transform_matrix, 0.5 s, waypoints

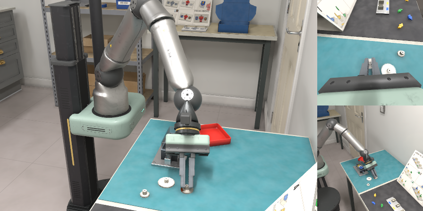R 449 -515 823, 13 -66 -74, -98 -19 0, 8. Camera 551 -1194 1340, -23 89 -41, 97 25 0
matrix: 0.145 -0.981 0.128 0.449 -0.721 -0.194 -0.665 -0.515 0.677 0.004 -0.736 0.823; gripper: 0.008

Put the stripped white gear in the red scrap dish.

matrix: 0.158 -0.978 0.140 0.451 -0.719 -0.211 -0.663 -0.506 0.677 0.004 -0.736 0.848; gripper: 0.000
